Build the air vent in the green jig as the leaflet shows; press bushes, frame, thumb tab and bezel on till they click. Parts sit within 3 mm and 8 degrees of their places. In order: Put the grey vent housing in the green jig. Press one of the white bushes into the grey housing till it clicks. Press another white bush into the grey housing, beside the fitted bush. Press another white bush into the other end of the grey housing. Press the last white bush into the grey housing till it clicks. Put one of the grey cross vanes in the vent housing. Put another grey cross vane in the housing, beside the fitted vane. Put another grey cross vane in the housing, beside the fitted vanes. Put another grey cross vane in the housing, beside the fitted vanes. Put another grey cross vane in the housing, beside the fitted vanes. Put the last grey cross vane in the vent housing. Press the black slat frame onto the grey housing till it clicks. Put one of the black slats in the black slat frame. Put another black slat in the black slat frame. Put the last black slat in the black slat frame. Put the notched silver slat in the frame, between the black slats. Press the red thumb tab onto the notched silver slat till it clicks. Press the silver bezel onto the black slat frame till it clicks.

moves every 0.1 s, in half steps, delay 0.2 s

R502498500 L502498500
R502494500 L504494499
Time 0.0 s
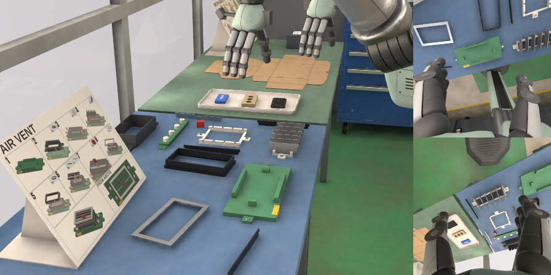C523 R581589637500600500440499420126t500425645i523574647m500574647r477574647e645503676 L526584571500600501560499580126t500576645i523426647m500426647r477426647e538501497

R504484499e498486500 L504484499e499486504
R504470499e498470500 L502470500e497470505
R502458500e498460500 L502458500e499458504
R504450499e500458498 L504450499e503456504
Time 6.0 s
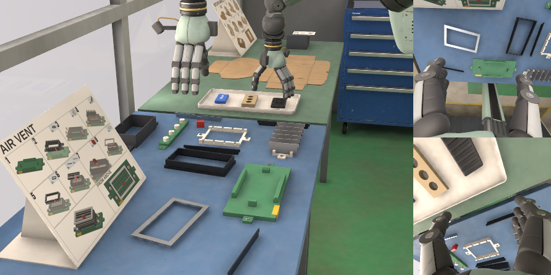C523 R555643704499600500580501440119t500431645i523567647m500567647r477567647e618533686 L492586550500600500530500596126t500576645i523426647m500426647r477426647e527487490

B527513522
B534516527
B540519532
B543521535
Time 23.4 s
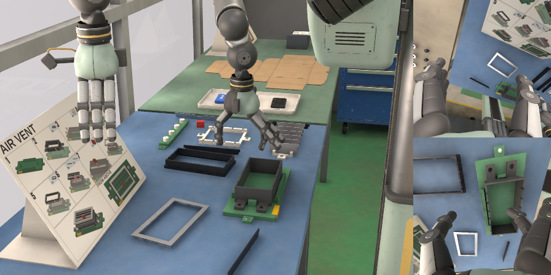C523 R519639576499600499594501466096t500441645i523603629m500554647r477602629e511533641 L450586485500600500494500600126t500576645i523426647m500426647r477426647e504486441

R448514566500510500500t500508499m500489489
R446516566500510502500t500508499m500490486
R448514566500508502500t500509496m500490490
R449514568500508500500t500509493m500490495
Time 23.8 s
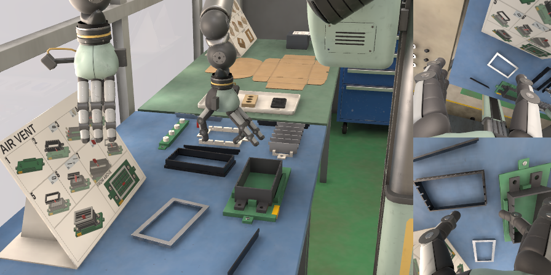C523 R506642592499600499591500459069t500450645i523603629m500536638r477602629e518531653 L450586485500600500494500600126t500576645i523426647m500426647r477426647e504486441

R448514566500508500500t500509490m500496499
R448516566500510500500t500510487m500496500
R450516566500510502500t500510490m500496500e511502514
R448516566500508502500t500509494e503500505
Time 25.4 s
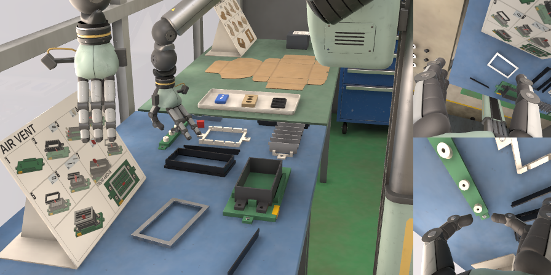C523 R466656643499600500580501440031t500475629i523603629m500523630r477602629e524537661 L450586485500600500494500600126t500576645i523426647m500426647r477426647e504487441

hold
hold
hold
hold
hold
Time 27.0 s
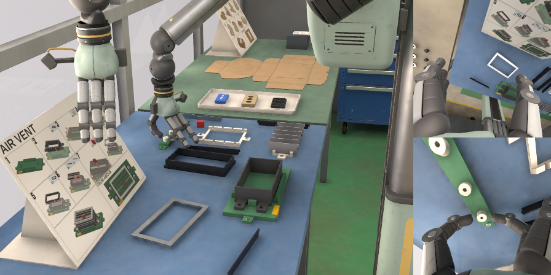C523 R465663644499600500580501440031t500475629i523603629m500523630r477602629e522543658 L450586485500600500494500600126t500576645i523426647m500426647r477426647e504487441

Rt500503500m500495500
Rt500504500m500495500
Rt500504500m500495500
Rm500495500
Rt500503499m500495500
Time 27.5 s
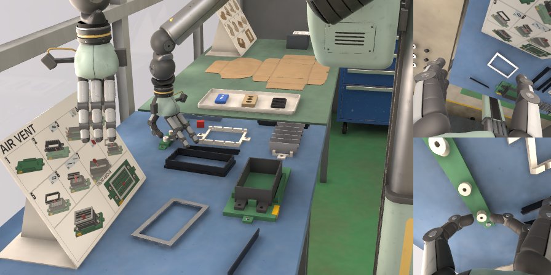C523 R465663644499600500580501440026t500477629i523603629m500520630r477602629e522543658 L450586485500600500494500600126t500576645i523426647m500426647r477426647e504487441

Rt500504499m500495500
Rm500495500
Rt500504500m500501500
Rt500506496i500498502m500489493r500498502
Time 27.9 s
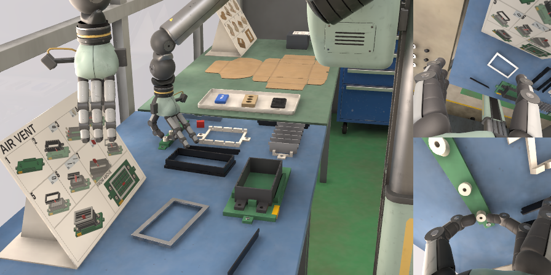C523 R465663644499600500580501440016t500481629i523603629m500514631r477602629e522543658 L450586485500600500494500600126t500576645i523426647m500426647r477426647e504487441

Rt500513491i500495504m500478484r500495504
Rt500518487i500494505m500470476r500494505
Ri500494505m500471477r500494505
Rt500519488i500494505m500470477r500494505
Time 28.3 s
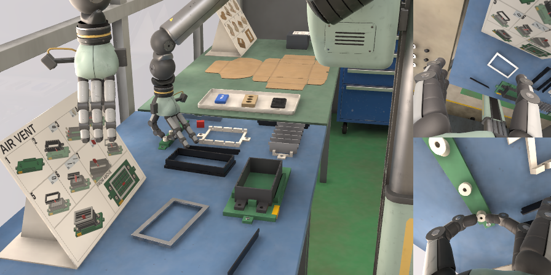C523 R465663644499600500580501440012t500483628i523601631m500513630r477601631e522543658 L450586485500600500494500600126t500576645i523426647m500426647r477426647e504487441

R504492499i500494505m500470476r500494505
R504478499t500519487i500493505r500494505
R513466493
R531462481e508470519
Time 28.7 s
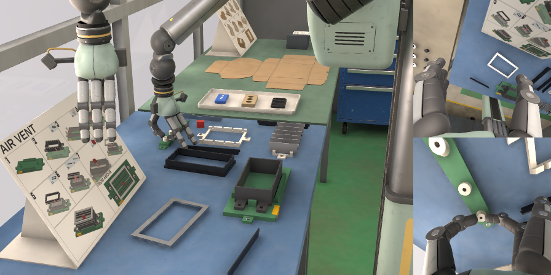C523 R465663644499600500580501440012t500483629i523594637m500512631r477593637e522543658 L450586485500600500494500600126t500576645i523426647m500426647r477426647e504487441

R552464467i500498501m500470475e516468525
R570466455i500497501e523470530
R583468446500500500500
R586470443i500496502r500501499
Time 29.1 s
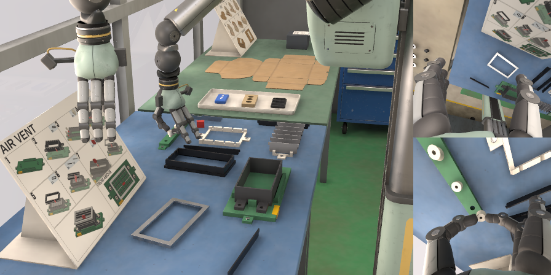C523 R471655640499600500580501440012t500483629i523588640m500512631r477588641e525536663 L450586485500600500494500600126t500576645i523426647m500426647r477426647e504486441

R586474443i500494503
R586480443
R586482443500502500500i500495502
R588482441e498496498
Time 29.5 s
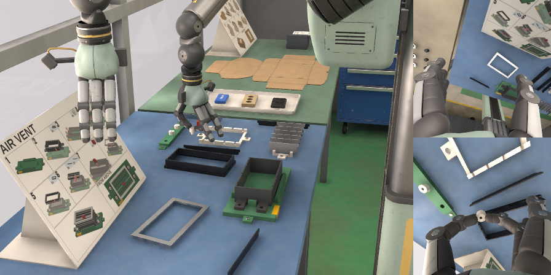C523 R489649627499600501580501439012t500483629i523584642m500512631r477586642e531532669 L450586485500600500494500600126t500576645i523426647m500426647r477426647e504486441

R586486443
R588488441500500498500
R588492441
R590496440
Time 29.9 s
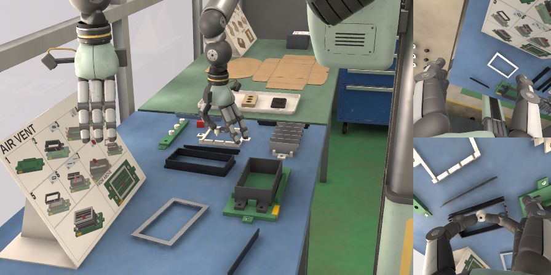C523 R507646614498600501579502439012t500483629i523579645m500512631r477584643e531532670 L450586485500600500494500600126t500576645i523426647m500426647r477426647e504487441

R590500440e467526460
R586506443500502500500e461528449
R585516446500502498500
R577524449
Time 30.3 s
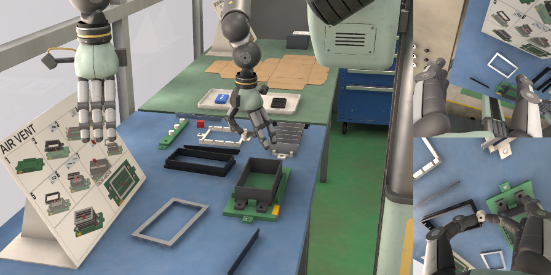C523 R526645600499600501579501439012t500483629i523578645m500512631r477584643e526536663 L450586485500600500494500600126t500576645i523426647m500426647r477426647e504487441

R561534461
R543542473
R525540484
R511532496
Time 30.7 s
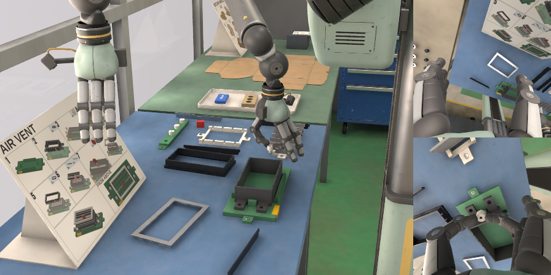C523 R542651589499600501578501438012t500483629i523578645m500512631r477584643e518547650 L450586485500600500494500600126t500576645i523426647m500426647r477426647e504486441

R504520501
R502508502
hold
hold
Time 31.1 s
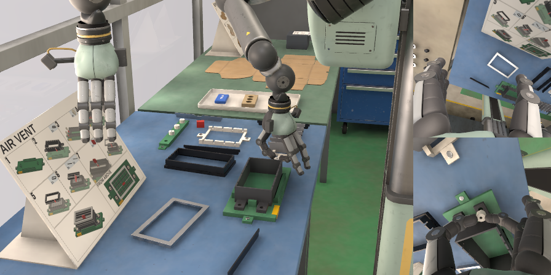C523 R545658587500600501578501438012t500483629i523578645m500512631r477584643e519555648 L450586485500600500494500600126t500576645i523426647m500426647r477426647e504486441

R502500502
R502502502498502502500
R503504504
R505506503
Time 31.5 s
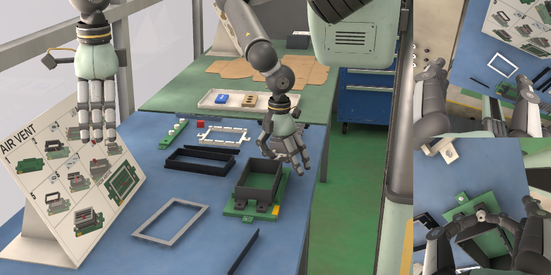C523 R545658586500600501578501438012t500483629i523578645m500512631r477584643e519555648 L450586485500600500494500600126t500576645i523426647m500426647r477426647e504486441

R502508502
R502510500
R502510500
R502508502
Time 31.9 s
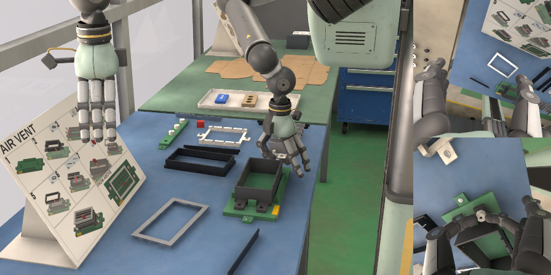C523 R545660587499600500578501437012t500483629i523578645m500512631r477584643e520556648 L450586485500600500494500600126t500576645i523426647m500426647r477426647e504486441

R502504502e498496498
hold
hold
R502504502
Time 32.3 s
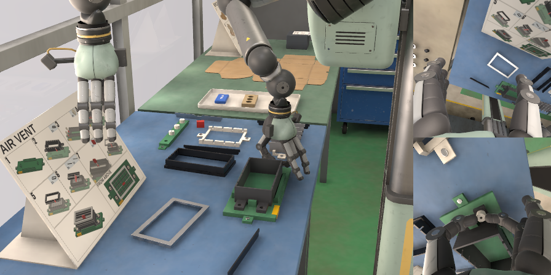C523 R545661587499600500578501437012t500483629i523578645m500513631r477584643e520557648 L450586485500600500494500600126t500576645i523426647m500426647r477426647e504486441

R502508502
R502512502e509514506
R502516502e515522511
R502518502e517524511
R502518500e516524509
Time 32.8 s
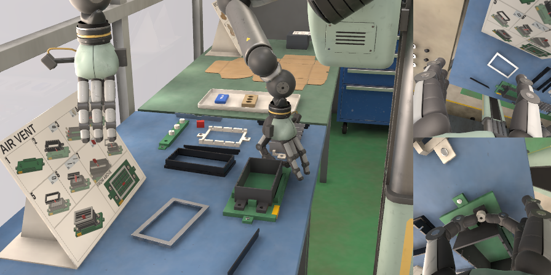C523 R545662587499600500578501437012t500483628i523578645m500513630r477584643e521557649 L450586485500600500494500600126t500576645i523426647m500426647r477426647e504486441

R502520500e513522505
Ri500499501m500470478
R500520502
R500518502
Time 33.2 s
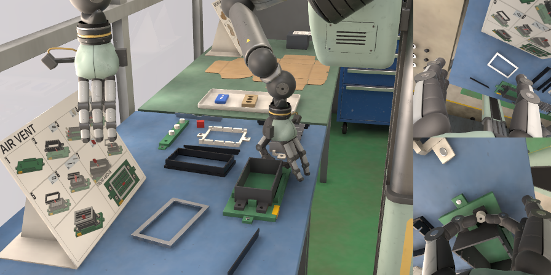C523 R545662587498600500578501438013t500482627i523578645m500513629r477584643e523560651 L450586485500600500494500600126t500576645i523426647m500426647r477426647e504486441

R502512502
R502506502
R502500502
R500496502
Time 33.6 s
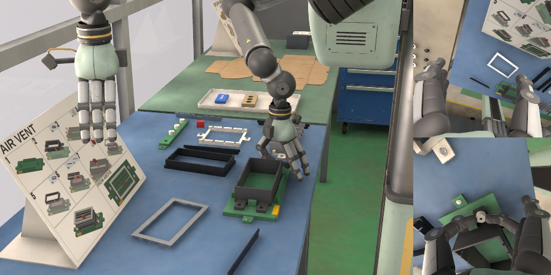C523 R545662587498600500578501437012t500482627i523578645m500513629r477584643e523560651 L450586485500600500494500600126t500576645i523426647m500426647r477426647e504487441

R502494502 L504496501
R502494500
R502494500m500470475
hold
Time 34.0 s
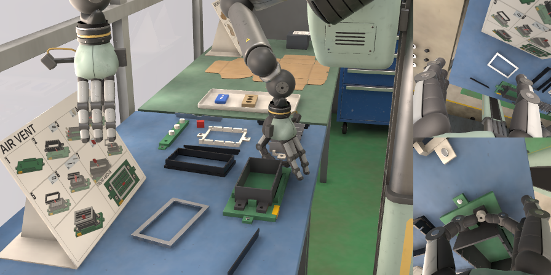C523 R545661587499600500578501437012t500483628i523578645m500512631r477584643e523560651 L450586485500600500494500600126t500576645i523426647m500426647r477426647e504487441

R502496502
R502498502
hold
hold
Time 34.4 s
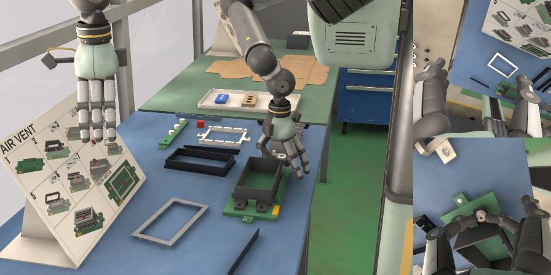C523 R545661587499600500578501437012t500483628i523578645m500512631r477584643e522559650 L450586485500600500494500600126t500576645i523426647m500426647r477426647e504486441

hold
hold
R502500502
R502502502
R502504502
R502504502
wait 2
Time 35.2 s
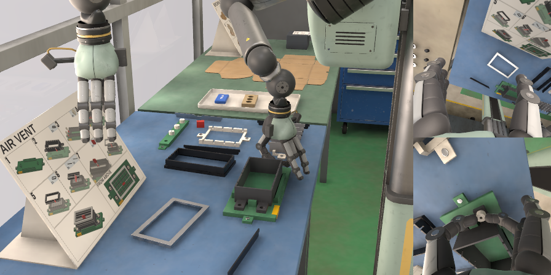C523 R545661587499600500578501437012t500483629i523578645m500512631r477584643e523560650 L450586485500600500494500600126t500576645i523426647m500426647r477426647e504486441

R502502502t500515490m500475482r500504498
Rt500505497m500490495r500501499
Rt500499500m500499500r500499500
Rm500501500r500499501
Rt500499500
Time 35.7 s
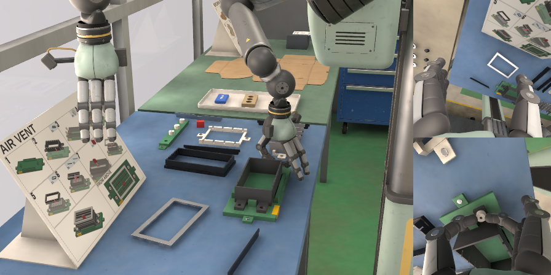C523 R545662587499600500578501437012t500483628i523578645m500512631r477586642e523560651 L450586485500600500494500600126t500576645i523426647m500426647r477426647e504486441

Rt500499500m500501500
R502498500t500497500i500505498m500504500r500503499
R502494500t500493501i500511494m500508500r500508495
R502484502t500491501i500514492m500511500r500511492
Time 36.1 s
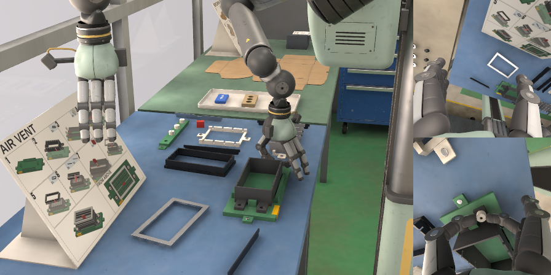C523 R545662587499600500578501437014t500482628i523578645m500514631r477585643e523560651 L450586485500600500494500600126t500576645i523426647m500426647r477426647e504486441

R503474504t500495501i500513492m500507500r500508494
R496460509t500498500i500513491m500503500r500511491
R485448515500502500500i500510492r500510492
R466448534500506500500t500501500i500507494m500499500
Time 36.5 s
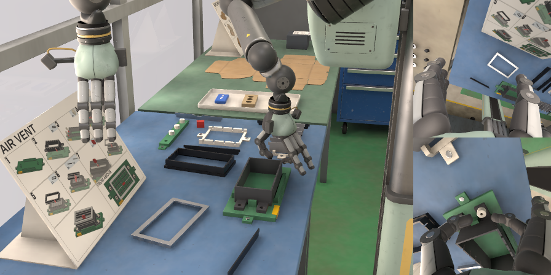C523 R545658587499600500578501437031t500475629i523593637m500524631r477592638e522558651 L450586485500600500494500600126t500576645i523426647m500426647r477426647e504486441

R451456547500510500500r500507494
R439468560500512500500r500503497e536440564
R432478565500514500500
R428484566500514500500i500501499
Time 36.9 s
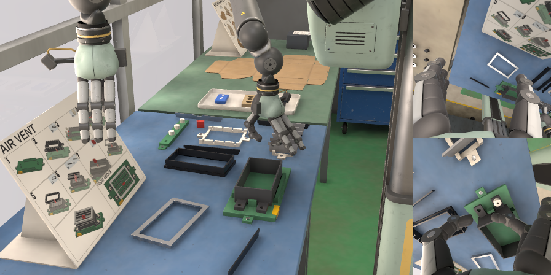C523 R538648593499600500575501434030t500475629i523601630m500523631r477601631e524547659 L450586485500600500494500600126t500576645i523426647m500426647r477426647e504486441

R430490566500512500500
R426496567500514500500
R428500566502514500500e525482523
R426502567502514502500e518484517
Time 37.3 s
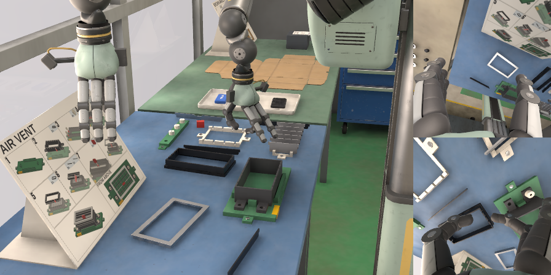C523 R520644610499600500567501426030t500475629i523602629m500523631r477602629e534538672 L450586485500600500494500600126t500576645i523426647m500426647r477426647e504487441

R426504567500514502500e515488513
R428508568500514500500e510496508
R428510566500514500500e502500502
R428512566500514502500e492500493
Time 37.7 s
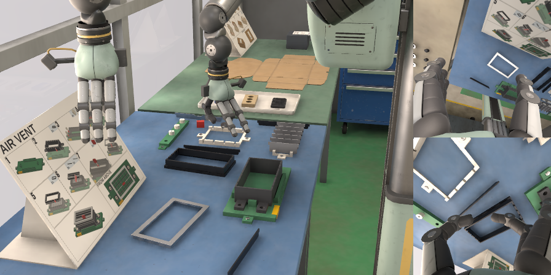C523 R504645625499600501559501419030t500475629i523602629m500523631r477602629e539534676 L450586485500600500494500600126t500576645i523426647m500426647r477426647e504487441

R428514566500514502500
R429516562500512500500
R430518564500512500500
R433518561500512502500
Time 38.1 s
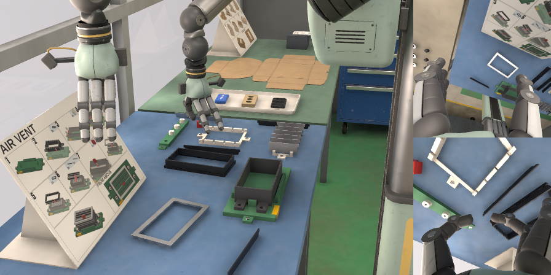C523 R488648640500600500550501413030t500475629i523602629m500523631r477602629e539534676 L450586486500600500494500600126t500576645i523426647m500426647r477426647e504486441

R444518553500512502500
R454520542500510502500
R464518534500508502500
R478518523
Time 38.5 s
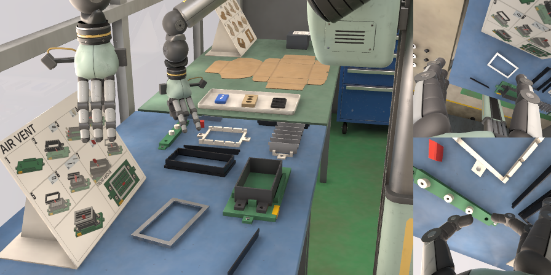C523 R474652653500600500542500409030t500475629i523602629m500523631r477602629e534538672 L450586485500600500494500600126t500576645i523426647m500426647r477426647e504486441

R488514513502502500500
R495508507
hold
hold
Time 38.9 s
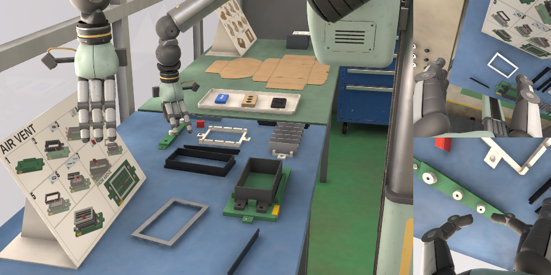C523 R469656657500600501539501408030t500475629i523602629m500523631r477602629e530541667 L450586485500600500494500600126t500576645i523426647m500426647r477426647e504486441

hold
R504508499
R504518497
R502524498
R502524500
